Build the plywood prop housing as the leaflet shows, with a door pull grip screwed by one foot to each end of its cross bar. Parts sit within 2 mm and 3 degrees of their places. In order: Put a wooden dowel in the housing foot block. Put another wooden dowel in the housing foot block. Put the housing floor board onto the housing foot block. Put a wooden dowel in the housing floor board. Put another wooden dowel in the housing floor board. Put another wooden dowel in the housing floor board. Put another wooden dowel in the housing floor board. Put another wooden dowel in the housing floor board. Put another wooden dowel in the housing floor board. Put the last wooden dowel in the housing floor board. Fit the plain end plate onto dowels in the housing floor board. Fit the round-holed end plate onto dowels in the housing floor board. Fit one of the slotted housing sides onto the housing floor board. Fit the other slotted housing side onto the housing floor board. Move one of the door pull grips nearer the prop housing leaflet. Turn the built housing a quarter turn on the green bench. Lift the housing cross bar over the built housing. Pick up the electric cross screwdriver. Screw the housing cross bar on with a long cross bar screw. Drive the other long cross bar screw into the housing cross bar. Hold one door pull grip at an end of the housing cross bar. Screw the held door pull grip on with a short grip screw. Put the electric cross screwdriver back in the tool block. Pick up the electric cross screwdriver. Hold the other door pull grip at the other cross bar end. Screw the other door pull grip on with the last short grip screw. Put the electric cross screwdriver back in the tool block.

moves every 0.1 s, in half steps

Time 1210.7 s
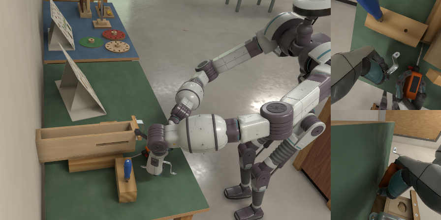C536 R516758515416544467535497406035t526530654i530587655m505585654e593723662 L526749489534561572515421560002t522453653i530431655m507431654e622660468

hold
hold
hold
hold
hold
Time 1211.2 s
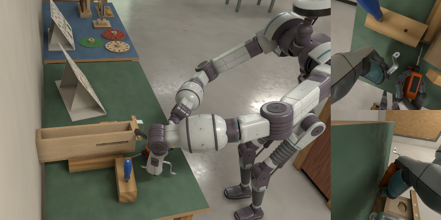C536 R516758515416544467535497406035t526530654i530587655m505585654e593723662 L526749489534561572515421560002t522453653i530431655m507431654e622660468

hold
hold
Rt499527492
hold
hold
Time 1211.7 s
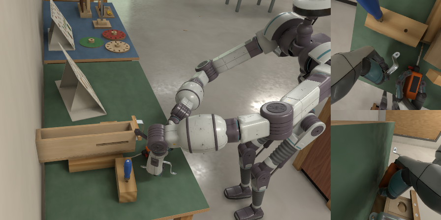C536 R516758515416544467535497406035t526530654i530587655m505585654e593723662 L526749489534561572515421560002t522453653i530431655m507431654e622660468

hold
Lt505476490
hold
hold
hold
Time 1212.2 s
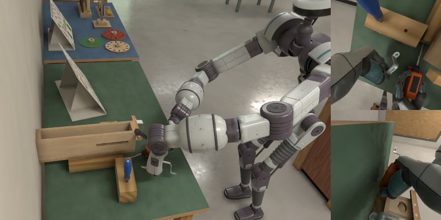C536 R516758515416544467535497406035t526530654i530587655m505585654e593723662 L526749489534561572515421560001t523453653i531431655m507431654e622660468

hold
hold
hold
hold
hold
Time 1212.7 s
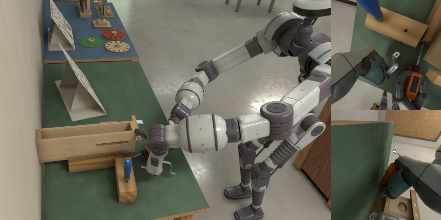C536 R516758515416544467535497406035t526530654i530587655m505585654e593723662 L526749489534561572515421560001t523453653i531431655m507431654e622660468

hold
hold
R496502502
R498502501
R499500503
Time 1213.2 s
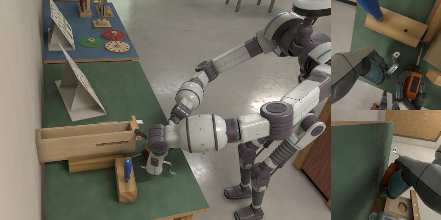C536 R516759515416544467535497406035t526530654i530587655m505586654e593723662 L526749489534561572514421560001t523453653i531431655m507431654e622660468

R501500502
hold
hold
hold
R500502500498500501500
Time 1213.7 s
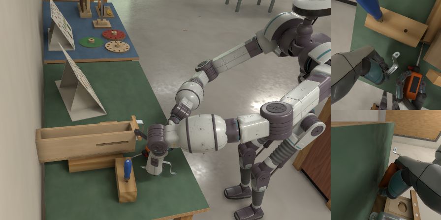C536 R516759515417544467535497406035t526530654i530587655m505586654e593723662 L526749489534561572514421560001t523453653i531431655m507431654e622660468

R503506501499502503500
R504508500497502504500
R504508498498502505500
R505510497498502505500
R505508497498502505500
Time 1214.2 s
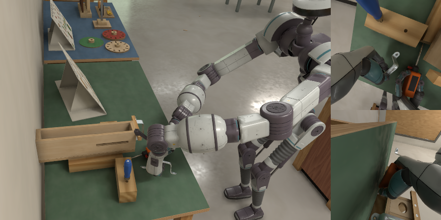C536 R516761515414540468534496406036t525530654i530587655m505586654e597728661 L526749489534561572514421560001t523453653i531431655m507431654e622660468

R505506497499502503500t501527492
R505502497
hold
R504500500
R505500502
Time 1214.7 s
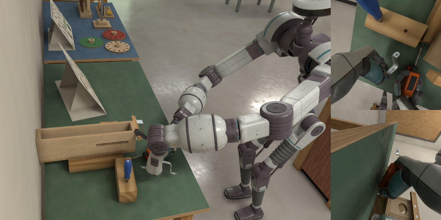C536 R517762515413539468533496406036t526530654i530587655m505586654e600731660 L526749489534561572514421560001t523453653i531431655m507431654e622660468

R505498502
R504496503
R505496502
R508498503
hold
